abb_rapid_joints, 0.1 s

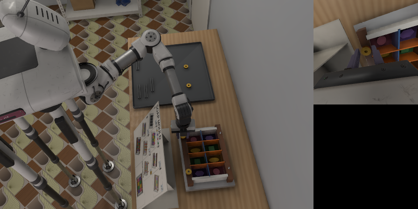R joints -22 102 106 119 88 70 -164, 587 -242 83, 0 -1 -100, 94 -35 0, 35. Torso joints 684. Base. Camera 297 -845 1336, 16 55 -82, 93 -37 -7
MoveAbsJ [-21.8,101.5,106.4,118.9,87.6,69.9,-164.4], vmax, fine, tool0;
g_MoveTo 35.2;
Set_torso [684.3];
Set_base [0.0,0.0,0.0];

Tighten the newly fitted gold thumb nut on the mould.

MoveAbsJ [-21.8,101.6,106.4,118.9,87.5,69.9,-167.7], vmax, fine, tool0;
g_MoveTo 19.2;
